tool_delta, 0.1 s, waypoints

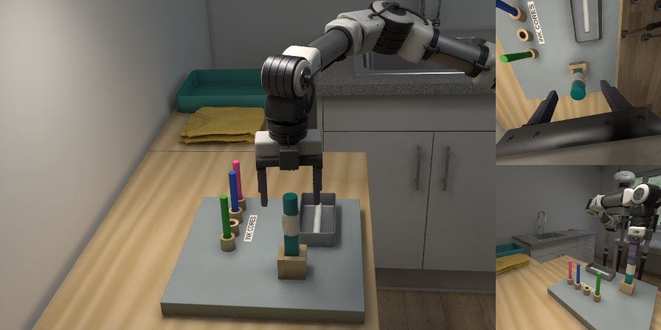R 41 534 912, 0 100 0, 100 0 -5, 80. Base. Camera 727, -3 45 89, 100 6 0

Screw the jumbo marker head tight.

R506516454500500500500 B501500500
